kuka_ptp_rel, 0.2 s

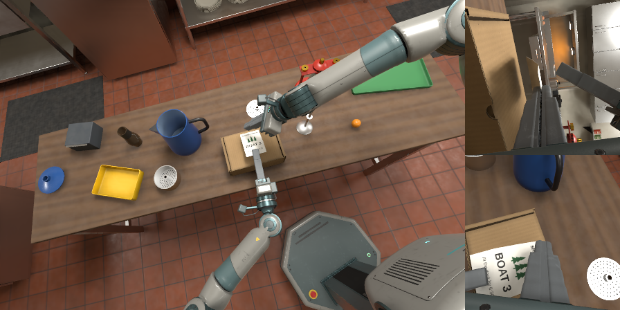R joints 112 10 -123 96 -101 32 51, 691 106 173, 41 43 -81, 72 -69 0, 0. L joints 35 51 -71 133 -34 -52 -6, 601 133 137, 92 -39 -7, 6 -2 100, 0. Torso joints 738. Base. Camera 374 276 911, 33 -8 -94, -52 -85 -11

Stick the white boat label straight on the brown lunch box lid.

R: PTP_REL {A1 -0.02, A2 -0.07, A3 -0.07, A4 -0.08, A5 0.03, A6 -0.08, A7 -0.02}
L: GRIP(0.0)
